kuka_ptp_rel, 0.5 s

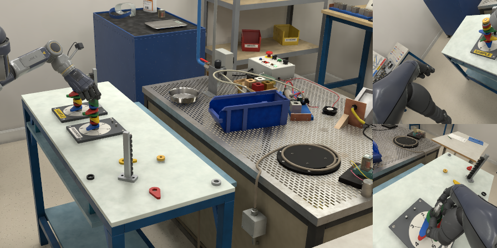R joints -20 62 65 62 -94 -83 110, 546 -435 139, 29 -29 -91, -72 -70 -1, 11, tips 17 28 107, 17 65 108, 6 44 67, -10 41 60, -21 40 54. L joints 7 105 -81 89 -112 94 -100, 492 -50 342, 0 0 -100, -100 0 0, 96, tips 15 12 123, 21 -106 124, 4 -106 125, -13 -107 122, -28 -104 102. Torso joints 648. Base. Camera -1335 -691 886, 91 -5 -41, -5 -100 2

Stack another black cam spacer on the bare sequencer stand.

R: PTP_REL {A1 -0.07, A2 -1.07, A3 0.43, A4 -0.47, A5 0.52, A6 0.73, A7 1.04}
R: GRIP(7.6)
R: SET_thumb({thumb_x 1.2, thumb_y -0.9, thumb_z 0.0})
R: SET_middle({middle_x 0.0, middle_y -1.0, middle_z 1.5})
L: PTP_REL {A1 0.02, A2 -0.09, A3 -0.08, A4 0.09, A5 -0.08, A6 -0.06, A7 0.08}
SET_torso({t1 0.9})
